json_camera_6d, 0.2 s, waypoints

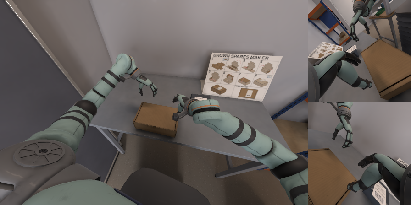R 106 25 503, -19 46 86, -3 -88 47, 61, tips 13 4 104, 17 75 105, 3 80 105. L -36 -48 591, 8 78 62, -98 -5 19, 60, tips 13 -4 105, 18 -76 106, 4 -76 105. Base. Head 22 43. Camera 569, -4 -66 -75
{"right": {"position": [0.106, 0.025, 0.503], "rotation": [-0.981, -0.068, -0.181, -0.025, -0.883, 0.469], "gripper": 0.061, "thumb": [0.013, 0.004, 0.104], "index": [0.017, 0.075, 0.105], "middle": [0.003, 0.080, 0.105]}, "left": {"position": [-0.036, -0.048, 0.591], "rotation": [-0.182, 0.626, -0.758, -0.980, -0.053, 0.191], "gripper": 0.060, "thumb": [0.013, -0.004, 0.105], "index": [0.018, -0.076, 0.106], "middle": [0.004, -0.076, 0.105]}, "base": [0.000, 0.000, 0.000], "head": [0.387, 0.751]}

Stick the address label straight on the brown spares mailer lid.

{"right": {"position": [0.174, 0.028, 0.503], "rotation": [-0.997, -0.055, -0.050, 0.048, -0.989, 0.137], "gripper": 0.034, "thumb": [0.013, 0.017, 0.104], "index": [0.017, 0.062, 0.105], "middle": [0.003, 0.063, 0.105]}, "left": {"position": [-0.066, -0.036, 0.576], "rotation": [-0.123, 0.703, -0.700, -0.991, -0.049, 0.125], "gripper": 0.042, "thumb": [0.013, -0.012, 0.105], "index": [0.018, -0.067, 0.106], "middle": [0.004, -0.066, 0.105]}, "base": [0.000, 0.000, 0.000], "head": [0.387, 0.751]}
